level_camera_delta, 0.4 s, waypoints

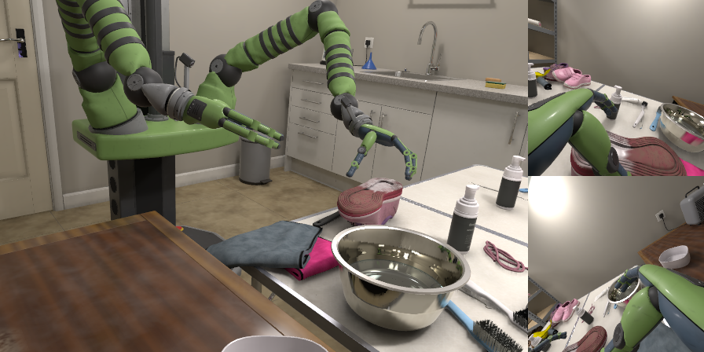R 7 190 824, 86 39 32, 36 -3 -93, 118, tips 15 -28 141, 23 110 144, 6 110 144. L 299 313 983, -15 68 -72, -93 16 34, 118, tips 15 27 141, 23 -110 144, 6 -110 144. Camera 1142, 2 32 95, 100 -6 0

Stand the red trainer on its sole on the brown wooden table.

R499500500 L484534479501501499496t500496502i500506500m500506500
